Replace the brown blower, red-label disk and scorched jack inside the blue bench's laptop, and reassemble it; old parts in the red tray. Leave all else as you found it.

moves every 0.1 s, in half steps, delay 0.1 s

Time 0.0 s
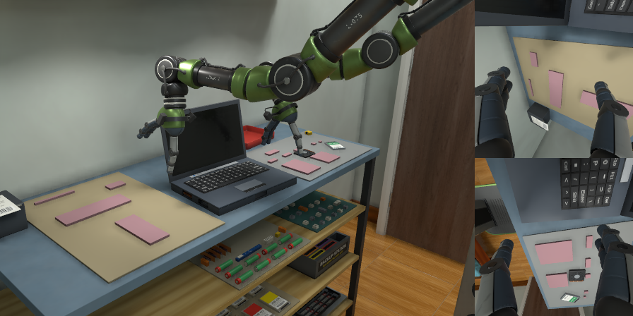C521 R537621594500600500430500571126t500425646i512574647m488574647e603540578 L444609545457588521560545434126t500575645i512426647m488426647e534547505

R504498500 L504498500
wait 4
L503496499
hold
hold
hold
R504496500500502500500t500501500i500499500m500499500 L505498498t500499500i500501500m500501500
R505494504497510501500t500509500i500491500m500491500 L514498491500504500500t500491500i500509500m500509500
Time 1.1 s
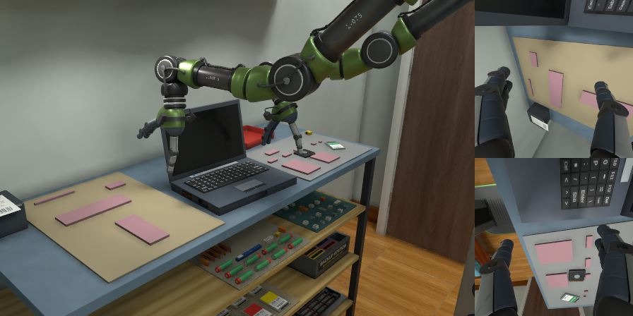C521 R537621594500600500430500571126t500425646i512574647m488574647e603540578 L444609545457588521560545434126t500575645i512426647m488426647e534547505

R506492511496520500500t500512500i500488500m500488500 L530498479500508500500t500488500i500512500m500512500
R511490521493536502500t500511499i500489499m500489499 L554496461498516499500t500489500i500511500m500511500
R516486530491548501500t500510499i500490499m500490499 L580496443496526499500t500489500i500511500m500511500
R525484535489558502500t500511500i500489500m500489500 L609496431495540496500t500489500i500511500m500511500
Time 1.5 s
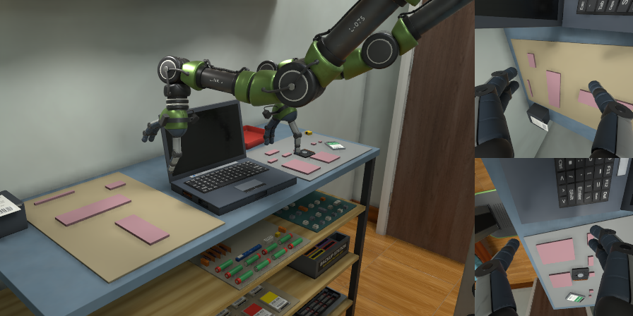C521 R537620596500600498437502578108t500437646i512562647m488562647e604540579 L447609542458588522557545431109t500564646i512438647m488438647e538551502

R531480536487562501500t500512500i500488500m500488500 L630494431494552493500t500489500i500511500m500511500
R538478534485564500500t500512500i500488500m500488500 L639494447494562493500t500489500i500511500m500511500
R543478532485566500500t500506500i500496500m500496500 L638494470492570493500t500498500i500500499m500500499
R550478530485566500500t500522498i500483499m500483499 L627494505492574493500t500488500i500509500m500509500
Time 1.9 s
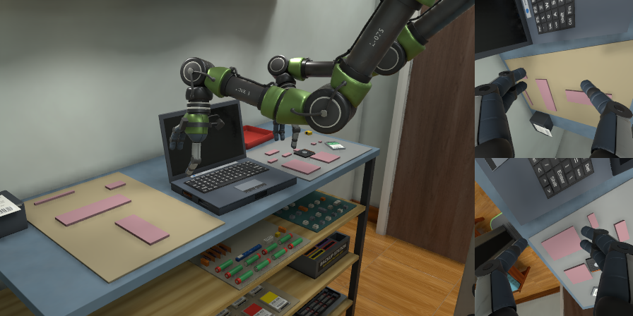C521 R541617602498600491467507594080t500451645i512548647m488548647e612546583 L467609531468590530538541417082t500550646i512451647m488451647e556563492

R558478527487566501500t500506500i500495500m500495500 L614494532490576492500t500498500i500503500m500503500
R566478524487566501500t500521496i500482498m500482498 L601492559490576492500t500497498i500505499m500505499
R573478516487566501500t500492500i500505500m500505500 L595494576491576490500t500485498i500512499m500512499
R581476508485564500500t500490501 L591492585493574491500t500499499i500501500m500501500
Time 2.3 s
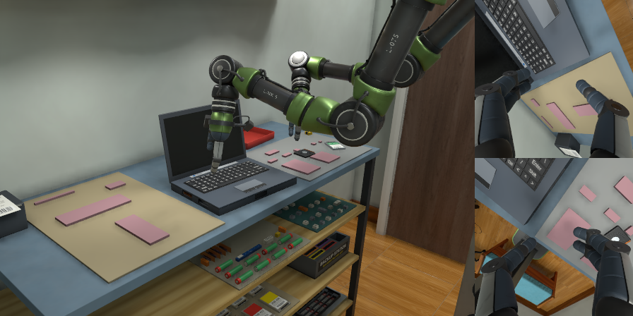C521 R550614606493599485505515599053t500466645i512536646m488536646e626556583 L487608534486593535501536407071t500545646i512456647m488456647e568568488

R587476502485564500500 L592492588493574491500i500498499m500498499
R597476495487566501500 L599492582492574493500
R604478487487566501500 L607492572492576493500
R605478479487562501500 L619494553493572491500
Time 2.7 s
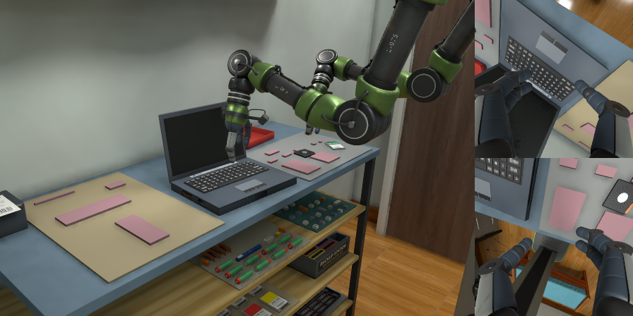C521 R562610607487597481537523590068t500457646i512542646m488542646e644565575 L501607547503594533467532411066t500542645i512459646m488459646e571568491

R601480473487556501500 L621494532493566491500
R583484474489544500500 L604496513496552494500
R563490477494532500500 L580496499498538495500
R536494486496518499500 L545498494499522497500
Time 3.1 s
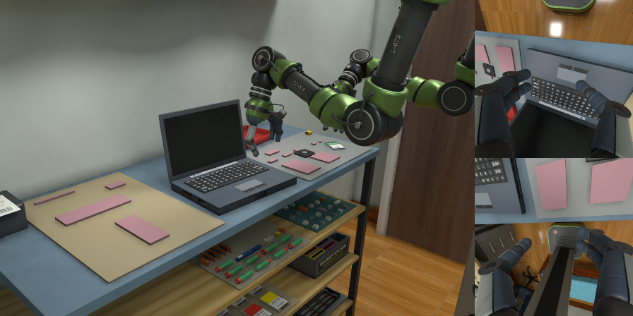C521 R580606603478595480568530567070t500456646i512543646m488543646e661570562 L523606555521595523433531432069t500543645i512457645m488457645e577569491

L521500495
hold
R501500498500500500500
hold
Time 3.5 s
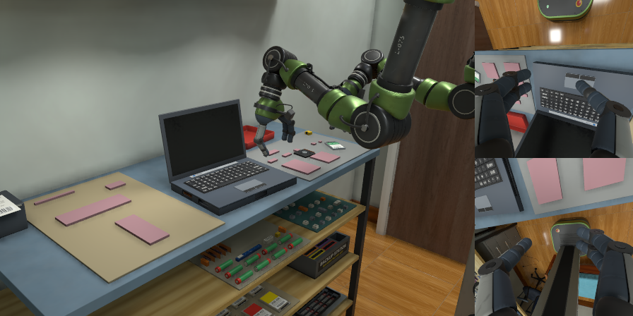C521 R585606602477595480573531561070t500456646i512543646m488543646e665571558 L528606555524595520427531439069t500543645i512457645m488457645e580570489

hold
R503498499
R503498499
R503498499 L503498497
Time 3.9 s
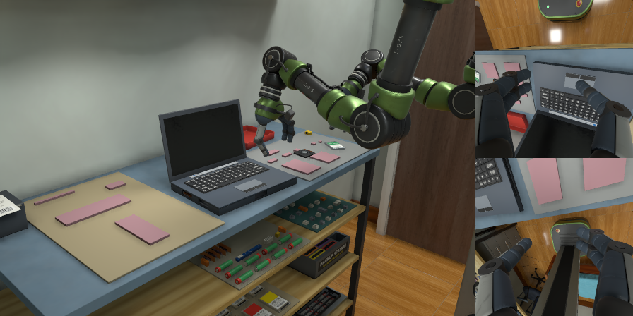C521 R585606602477595480573531561070t500456646i512543646m488543646e665571557 L529606555524595520427531439069t500543645i512457645m488457645e580570489

R503498499
hold
hold
B502502501
L501498498 B510509502
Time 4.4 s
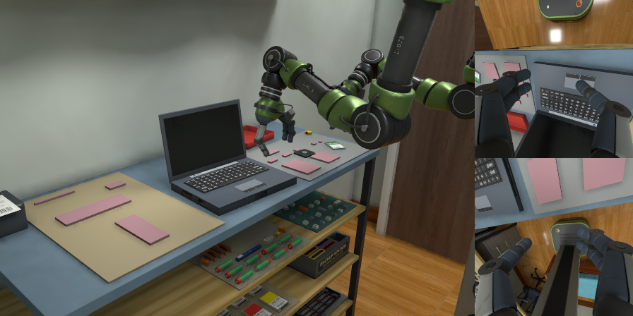C521 R585606602477595480573531561070t500456646i512543646m488543646e665571557 L529606555524595520427531439069t500543645i512457645m488457645e580570489

B520518504
B531528506
B539535509
B545541510
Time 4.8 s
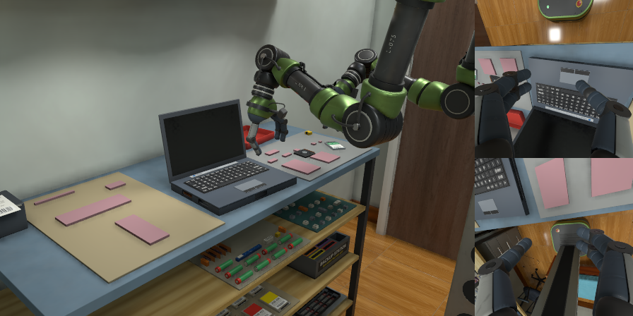C521 R579605602476595480572531562070t500456646i512543646m488543646e655571558 L523605554523595520427530438069t500543645i512457645m488457645e570570489

B548544511
B548544510
B545541510
B539536509
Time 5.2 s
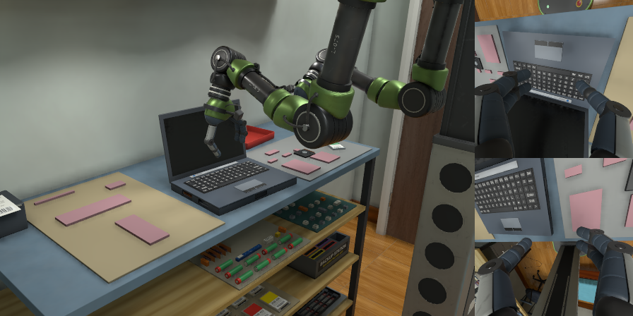C521 R545606601478595479571530564070t500456646i512543646m488543646e627571560 L490606552523595521430531436069t500543645i512457645m488457645e545570488

B532529507
B523521505
B512511503
hold
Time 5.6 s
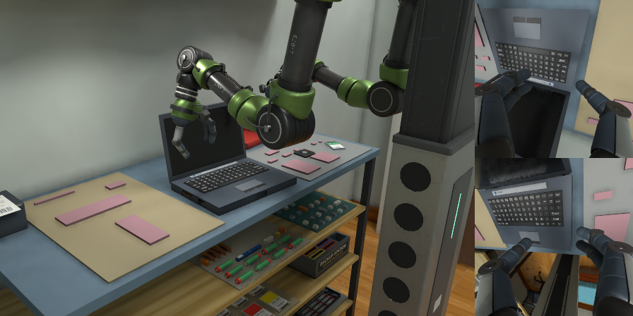C521 R524606600478595479569530566070t500456646i512543646m488543646e608571560 L471606549523595522431531435069t500543645i512457645m488457645e527570486

hold
hold
hold
hold
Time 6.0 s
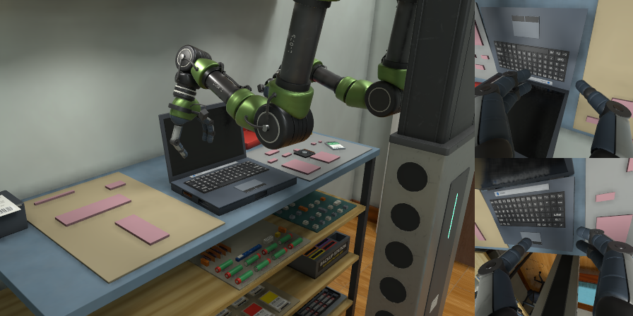C521 R525605599478595479569531566070t500456646i512543646m488543646e607571560 L471605549522595521431531435069t500543645i512457645m488457645e526570486

hold
hold
hold
hold
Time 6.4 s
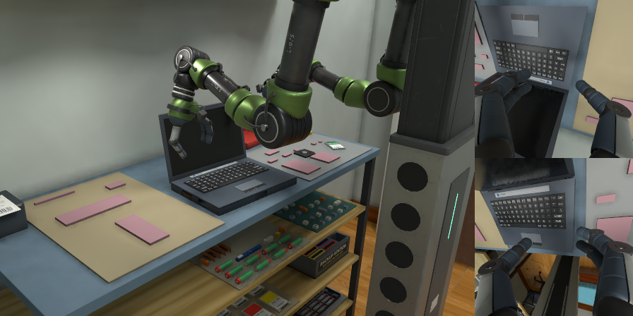C521 R523606600478595479569530566070t500456646i512543646m488543646e606571561 L470606549523595521431531434069t500543645i512457645m488457645e525570486

hold
hold
hold
hold
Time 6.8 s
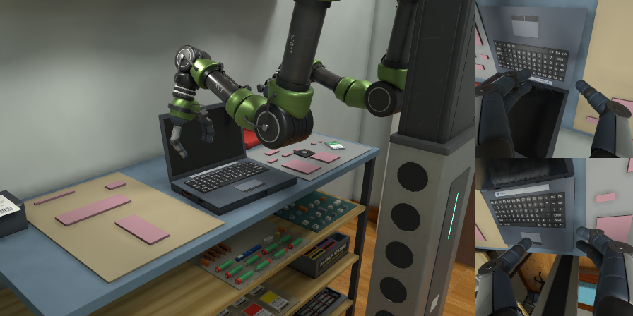C521 R524605600478595479569531566070t500456646i512543646m488543646e606571560 L471606549522595521431531435069t500543645i512457645m488457645e525570486

R501510498e499512502 L501510498e499512502
R503528497e500528500 L503526499e500528500
R503548497e500544500 L503546497e500544500
R503560499e500552500 L503560499e500552500
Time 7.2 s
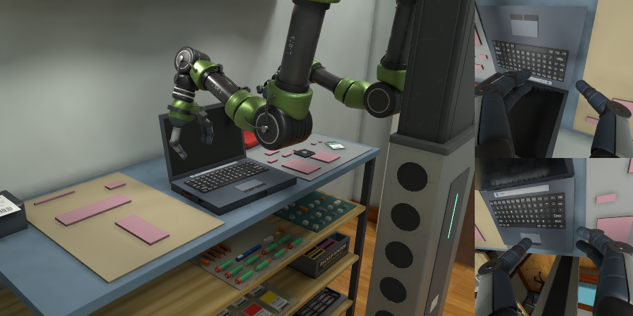C521 R523607600478595479569531566070t500456646i512543646m488543646e606572560 L470608549523595521431531434069t500543645i512457645m488457645e525571486

R500562500e499554502 L501564498e500554500
R500558500e499554502 L501560498e500554500
R501546498e499554502 L501548498e499554502
R501530498e497544501 L501530498e497544503
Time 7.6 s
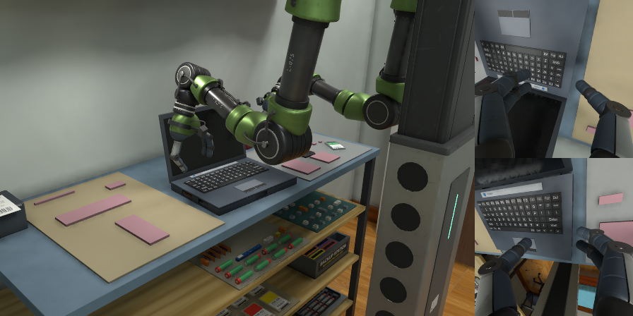C521 R524616600478595479569531566070t500456646i512543646m488543646e606581560 L470617549523595521431531434069t500543645i512457645m488457645e526580486

hold
R503502499
L503498499
hold
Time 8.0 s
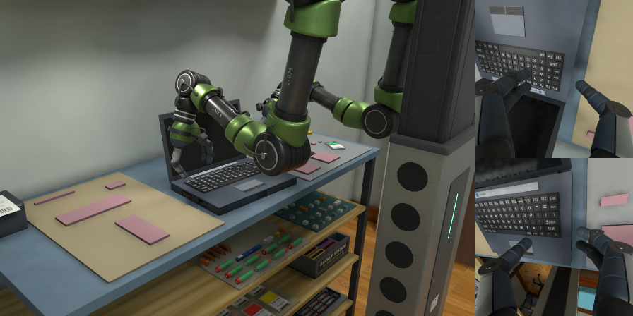C521 R523621600478595479569531566070t500456646i512543646m488543646e606587560 L470622549522595521431531435069t500543645i512457645m488457645e525586486

hold
R501500498
R499504502499500502500 L497506501501500498500
R493520508493500508500 L488520508507500494500
R487538516489500513500 L477538515513500488500
R484554519483500517500 L471552519517500483500
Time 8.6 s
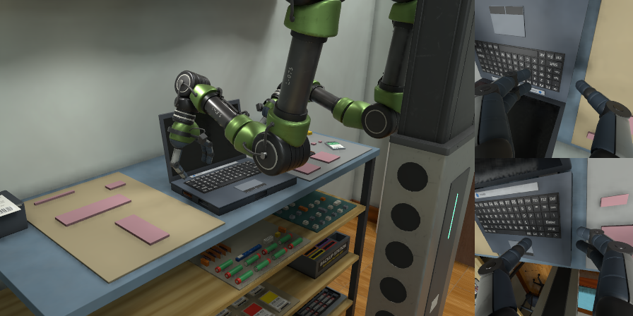C521 R523622600477595479569531566070t500456646i512543646m488543646e606587561 L470622549523595522431532435069t500543645i512457645m488457645e525585487

R484560519482502519500 L472558517518500481500
R490556515484502519500 L481556510517500483500
R495548507487500516500 L491548505514500486500
R495538496492500510500 L504536506
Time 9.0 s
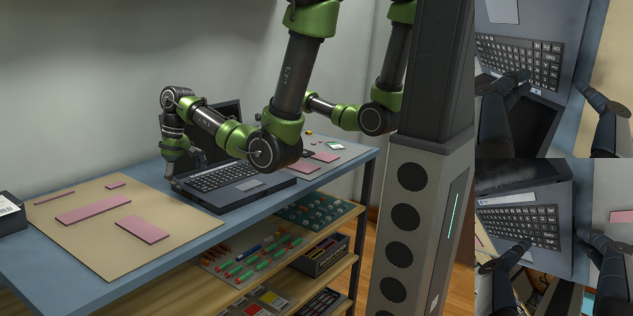C521 R520632603467589469565545561070t500456646i512543646m488543646e604586564 L465632553533589531435545439069t500543645i512457645m488457645e521585488

R492526488 L512526509
R488516487 L515514512
R488506487 L515508512
R490502487 L515502512
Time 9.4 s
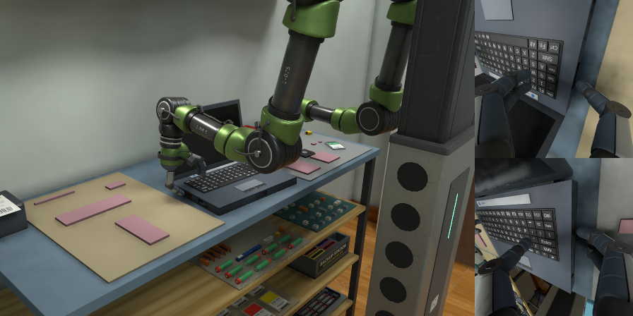C521 R519637603464587465563550559070t500456646i512543646m488543646e603586565 L466637554537587534437550440069t500543645i512457645m488457645e521585488

R490500487 L516500513
R492498488 L518498514
R492498488 L518496514
R493496491 L516496513
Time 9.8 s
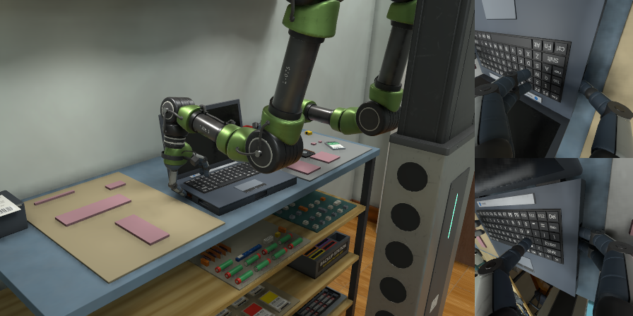C521 R517637601464587466563550560072t500456646i512545646m488545646e603586564 L468637556536587534437549440073t500547644i512457645m488457645e522585488

R495492491i500496501m500496501 L513492510t500493500
R498482495i500494501m500494501 L510482506t500490500
R500474496i500492501m500492501 L509474506t500487500
R500476496i500490500m500489500 L507474505t500484500
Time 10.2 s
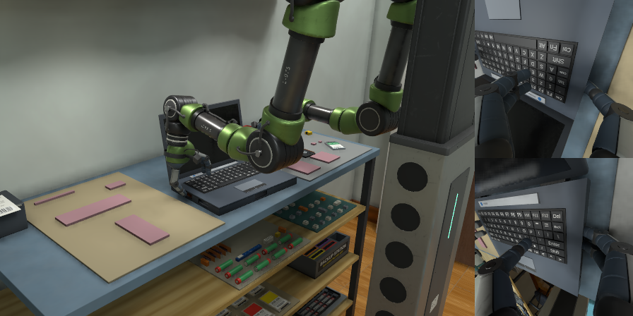C521 R516636600464587466563549560076t500456646i512549646m488549646e603586564 L470637557535587533437549440079t500554644i512457645m488457645e522585488

R501486496i500490500m500490500 L506484502t500485499
R503506497i500495500m500492500 L501504496
R503518499i500497500 L498516495t500492500
R502520501 L494520493
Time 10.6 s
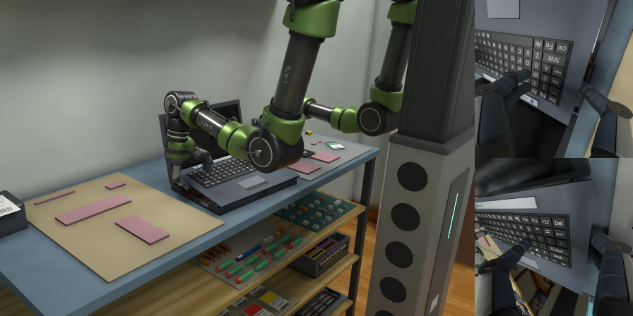C521 R516634600464587466563550559070t500456646i512542647m488544647e603586564 L470634558536587534437549440068t500543643i512457645m488457645e522585489

R504516501 L493516491t500495500
R509510506i500499500 L492510488t500497500
R512508507i500501500m500498500 L488506487t500500501
R515506510i500504500m500501500 L485504483t500503501
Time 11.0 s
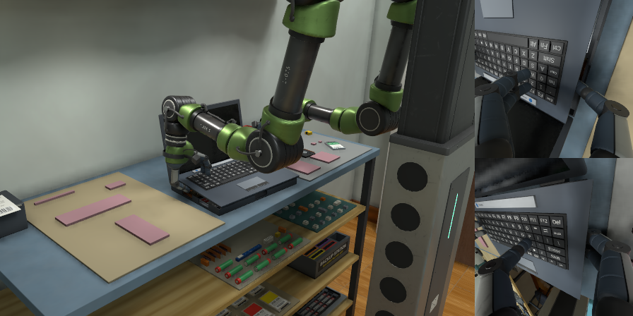C521 R516636600464587466563550560065t500456646i512538646m488538646e603586564 L469637557536587534437550440062t500537643i512457645m488457645e522585488

R518504514i500506500m500504500 L483502483t500506501
R521500519i500508501m500507501 L483498483t500506500
R522496515503500499500m500506501 L488494482499500502500t500505500
R528492505507500494500i500502500m500504500 L498492482495500507500
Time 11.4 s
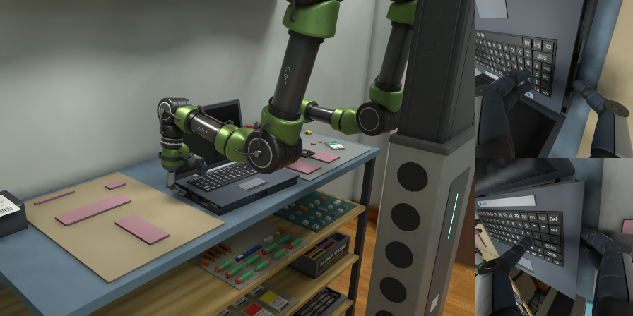C521 R519637602464587465563550559068t500456646i512541646m488540647e603586565 L466637554537587534437550440066t500540644i512457645m488457645e521585488

R533492487511500487500m500502500 L510492480489500513500
R535490471515500482500 L520488482485500518500t500501500
R533488459519500479500 L524488482481500521500
R529488460518500481500 L526490484482500519500
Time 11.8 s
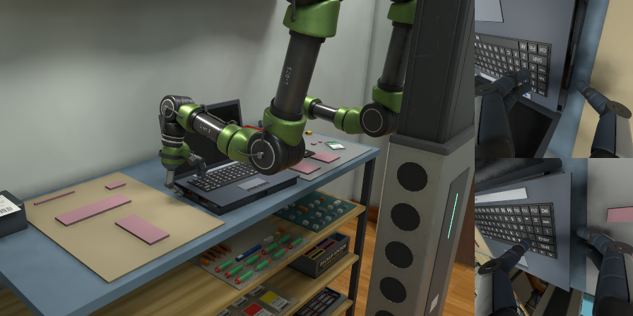C521 R524636602469590470565543562070t500456646i512543647m488543647e606587561 L466636551531590530434543438069t500543644i512457645m488457645e523585486

R521492468514500486500 L520492488486500514500
R512494481507500492500
R506498491 L505496498497500503500
L503498499
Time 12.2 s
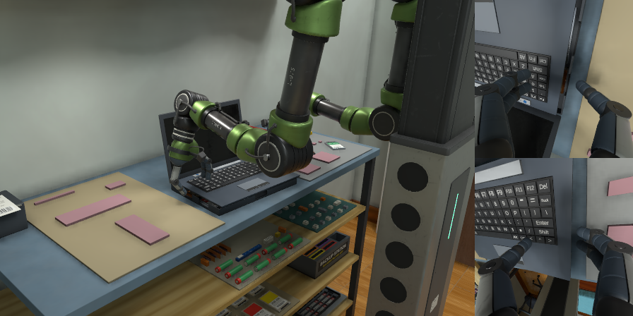C521 R528635596477595478569532565070t500456646i512543646m488543647e611587556 L470635549523595522431532435069t500544644i512457645m488457645e527586485

hold
hold
R502504494 L515510510500502500500
R503508488502502501500 L528518522
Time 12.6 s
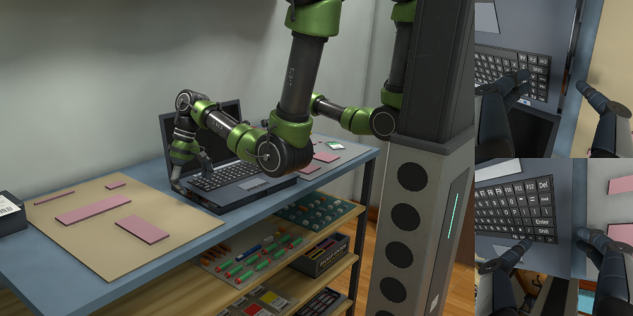C521 R528635596477595478569531565070t500456646i512543646m488543647e611587556 L470635549523595521431531435069t500544644i512457645m488457645e527586485

R498508484 L532518528
R493504484 L525508523
R489500485 L519502516
R488498487 L515500512
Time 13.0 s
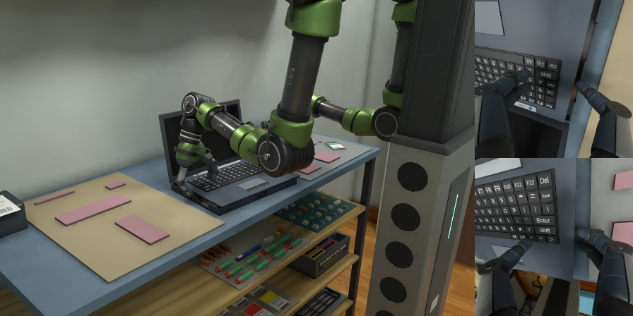C521 R527636595477595479570531565070t500456646i512543646m488543647e612587554 L474637553523595521430531435069t500544644i512457645m488457645e527586485

R491498490
R494498493500500500500i500497500 L507500505500502500500
Rm500495500 L506500502t500495500
Ri500494501m500493500 Lt500493500
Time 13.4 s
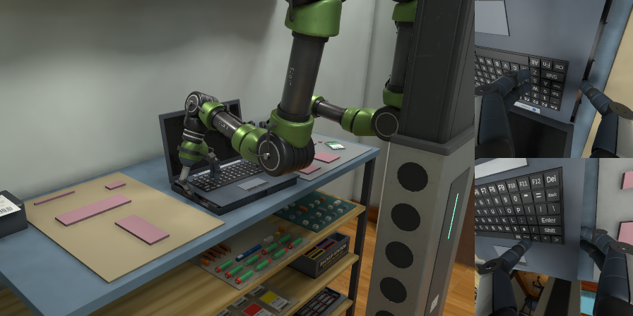C521 R526636593478595480570530565075t500456646i512547646m488548647e612587555 L475637554522595521430530435074t500549644i512457645m488457645e527586486

R500498496i500493501 L504496501t500492500
R500494496i500492500m500492499 L504494501t500491500
R500488496i500491500m500491499 L504488501t500490500
R497484497i500490500m500490499 L504482501t500489500
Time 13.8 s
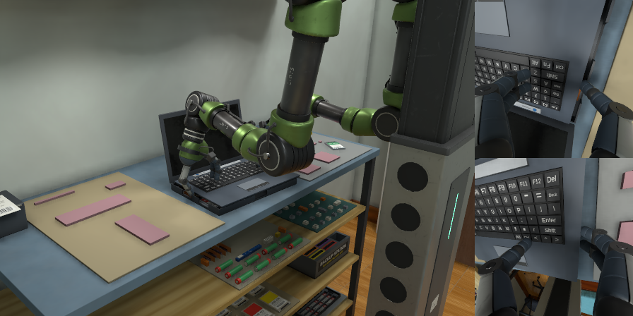C521 R526636593478595480570530565075t500456646i512547647m488547647e612587555 L475637554522595520430530435075t500549644i512457645m488457645e527586486

R497476497i500490500m500489500 L504474501t500488500
R498472495i500489500 L504468501t500487500
R500466496i500488500m500488500 L504462501t500486499
R500466496 L506462502t500486499
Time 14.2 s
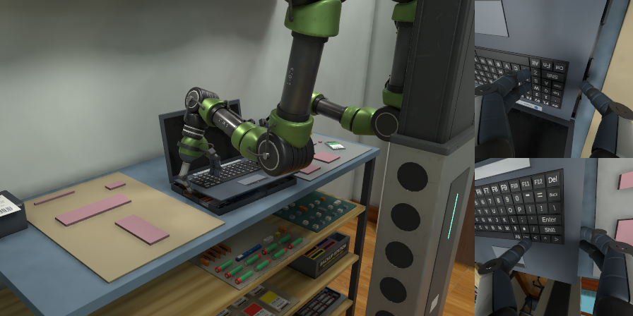C521 R526633593478595480570530565074t500456646i512547647m488547646e612587555 L475634554522595520430530435074t500549644i512457645m488457645e527586486

R498472495i500487499m500488499 L506470500t500485499
R497480497i500487499m500487499 L506480502t500485499
R495488496i500486499 Lt500484499
Rm500487499 L506494502
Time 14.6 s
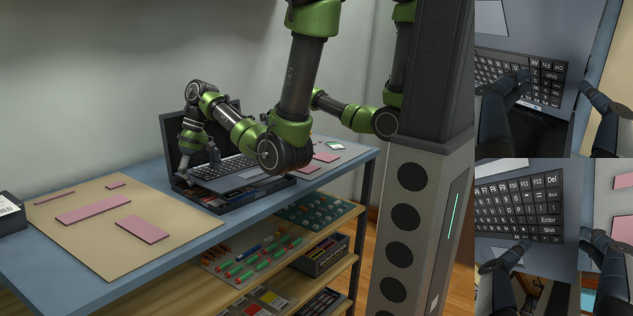C521 R526628593478595480570530565073t500456646i512546647m488545646e612587555 L475629554522595520430530435073t500548644i512457645m488457645e527586487

Ri500486499m500486500 Lt500483499
R498496495 Lt500482499
Ri500485499
Rm500485499 L507498503t500482499
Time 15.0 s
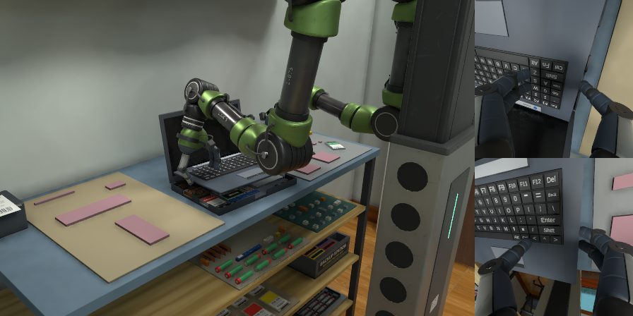C521 R526628593478595480570530565072t500456646i512545647m488545646e612587555 L475628554522595520430530435073t500547644i512457645m488457645e527586487

Ri500485499 Lt500482499
Ri500484499 Lt500481499
R494496493m500484499 L507498503
R480496475 L493498484
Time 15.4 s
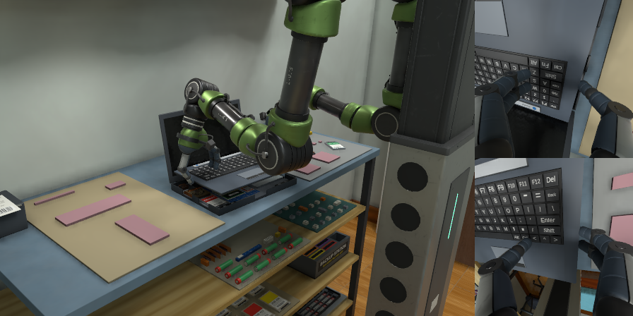C521 R526628594478596480570530565072t500456646i512545647m488545647e612587555 L475628554522595520430530435071t500546644i512457645m488457645e527586487

R458496449i500483499 L472498457t500481498
R435498419499498502500m500483499 L449500426503498499500
R417498399 L434500405t500480498
R409498387499496504500i500483499 L424500393
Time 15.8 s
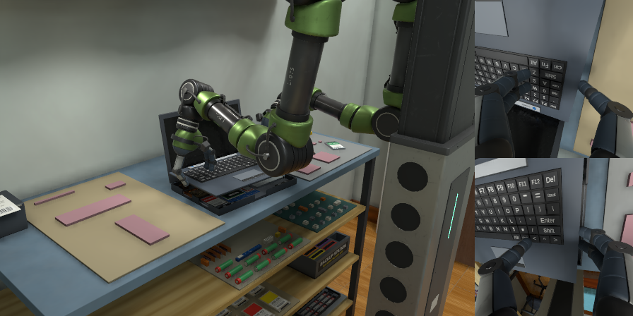C521 R522628588479596480570529565072t500456646i512545647m488545647e612587555 L470628548522595520430530435071t500546644i512457645m488457645e527586485

R404496383i500482498m500483498 L421500390501498498500t500480498
R404496383 L421502390501498498500
R403496385497496503500m500483498 L421502390t500479498
R403496385 L423502390501498498500
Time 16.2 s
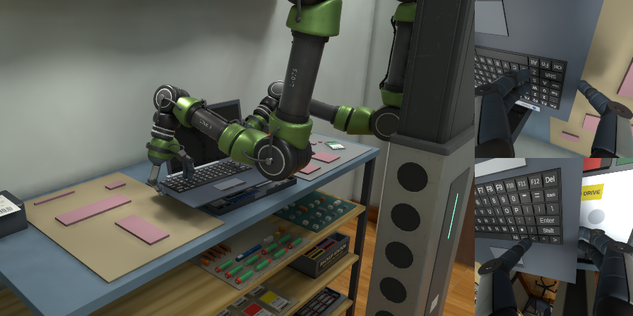C521 R507628570479596480569529566071t500456646i512544646m488544647e609587557 L456628530522595521431530434071t500545644i512457645m488457645e526586482

R404496383 L423500390
R404496383498498506500 L423500390500498500500
R402494382498498506500m500483499 L423500390500498500500
R402494382498496506500 L423500390t500479497
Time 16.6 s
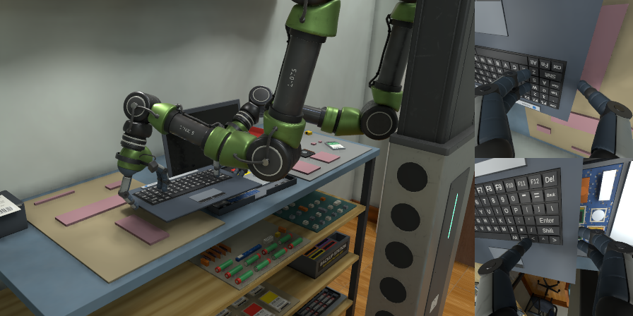C521 R492629553480596480569529567070t500456646i512543646m488543646e600586558 L441628511522595521432530433071t500545644i512457645m488457645e520585480

R402494382 L423502390501498498500
R404494383i500482499 L423502390501498498500
R404492383497498503500m500483498 L424502391501498498500
R413500393 L433508403501498498500
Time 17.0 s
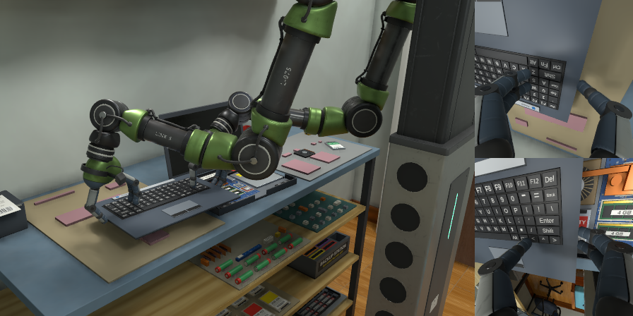C521 R476629535480596479568529568070t500456646i512543646m488543647e586584557 L426629493521595521433530433070t500544644i512457645m488457645e511583478

R428510410 L447520421
R451526438498498506500i500482498 L468536449
R471538465 L491550475
R485540483 L506550496
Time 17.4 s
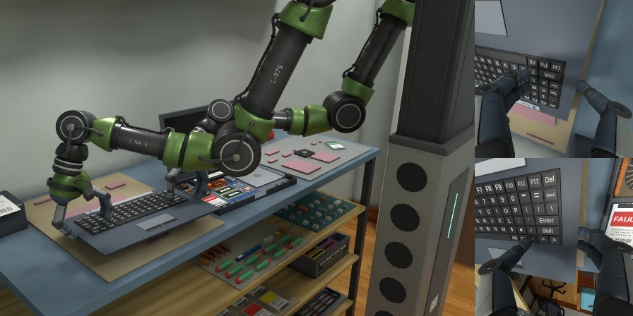C521 R465631521481596479567529568070t500456646i512543647m488543647e574580553 L415631478521595522433530432069t500544644i512457645m488457645e501580475

R493532491 L511542504
R496518494i500483498 L511528504
R497506497 L508516501t500481498
R500496500 L503508497
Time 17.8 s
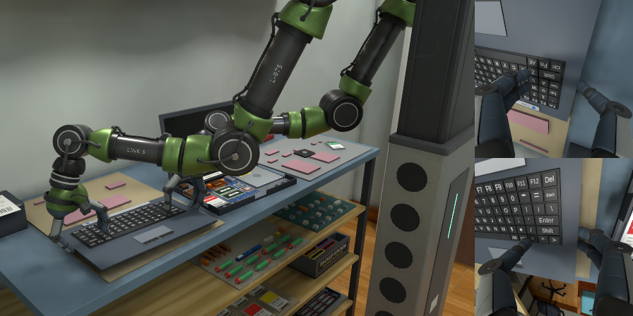C521 R463639519480596479567529569070t500456646i512543647m488542646e572579552 L413638476521595521433530432069t500543644i512457645m488457645e500580475

R503496503 L500502496
R508494507m500486499 L497500492
R512492513i500487499m500488499 L494498489t500486498
R514490514i500490499m500491499 L492496486t500489498
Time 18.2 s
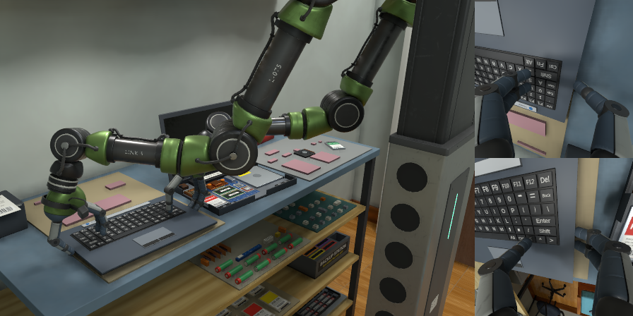C521 R464639519479596479566530569066t500456646i512539646m488538646e573579552 L413639475521595521433530432064t500539644i512457645m488457645e499579474

R514490514i500494499m500495499 L492494486t500494499
R511494511i500498500m500499500 L495494490t500499500
Ri500506501m500507501 Lt500507501
Ri500511501m500511501 Lt500513501
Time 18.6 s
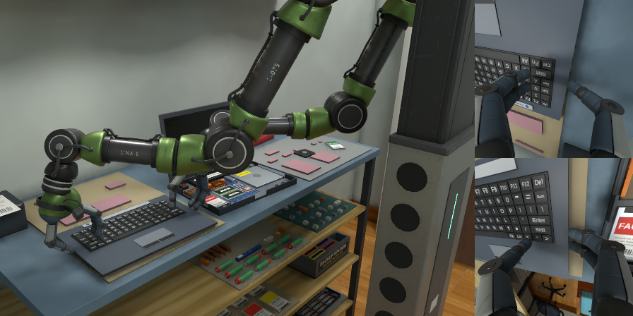C521 R466638522478595478566531568057t500456646i512530645m488530645e576580553 L411639473522595522434531432055t500529643i512457645m488457645e497578474

Ri500511501m500510501 Lt500512501
Lt500508500
Ri500504500m500503500 Lt500504500
hold
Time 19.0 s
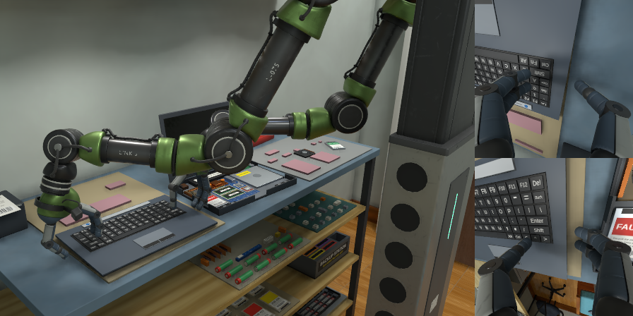C521 R466638522478595478566531568068t500456646i512541647m488541647e576581553 L410639472522595522434531432068t500542644i512457645m488457645e497578473

R504498500
L502498501
L501498503
hold
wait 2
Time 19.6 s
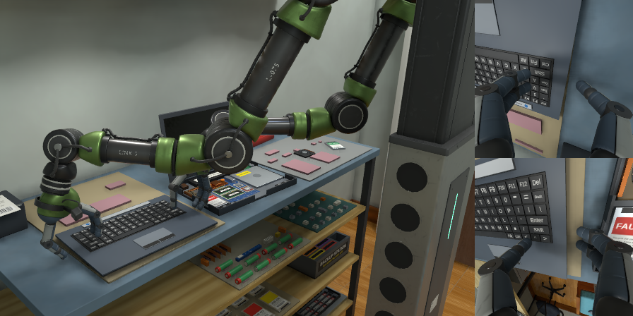C521 R466638522478595478566531568070t500456646i512543647m488542647e576581553 L410639473522595522434531432069t500544644i512457645m488457645e496578474

R502488501 L504486501
R501476498 L506476502
R499462497 L506462502
R501454498t500504500i500496500m500496500 L509454506499502502500t500497495i500504494m500504494
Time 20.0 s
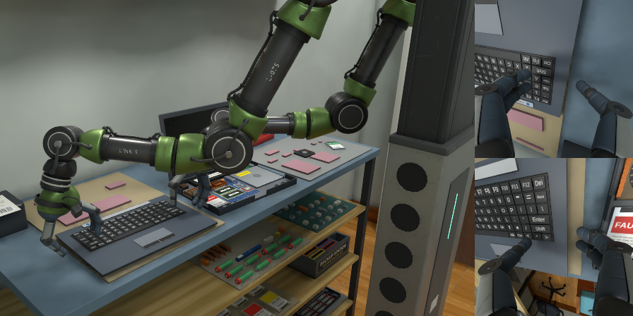C521 R466636522478595478566531568070t500456646i512543647m488543647e576581553 L410637473522595522434531432069t500544644i512457645m488457645e497578474

R503458503505502504500t500505500i500495500m500495500 L515454517500514504500t500488486i500512486m500512486
R511466511510506508500t500505500i500495500m500495500 L527460536502530507500t500488487i500511487m500511487
R524476520516508515500t500505500i500495500m500495500 L551466567501550509500t500489491i500510492m500510492
R538478528518510520500t500505500i500495500m500495500 L572468595501562513500t500490496i500509497m500509497
